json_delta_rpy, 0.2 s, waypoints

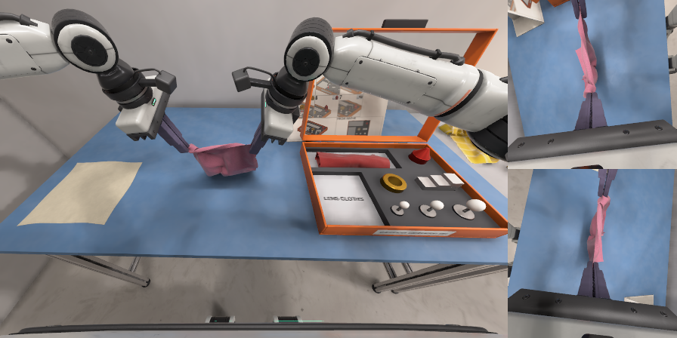R 499 -2 168, 25 29 -92, 97 -2 26, 2. L 504 194 168, 26 -15 -95, -97 1 -26, 2. Base. Head 0 48. Camera 149 0 472, 67 0 -74, 0 -100 0

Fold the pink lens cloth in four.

{"right": {"position": {"x": -19.9, "y": 1.2, "z": -16.8}, "rotation": {"roll": -0.4, "pitch": -0.1, "yaw": 0.1}, "grip": 0.00}, "left": {"position": {"x": -20.5, "y": 1.1, "z": -16.0}, "rotation": {"roll": 0.7, "pitch": 0.0, "yaw": 0.2}, "grip": 0.00}, "base": {"forward": 0.0, "left": -0.1, "turn_left": 0.0}}
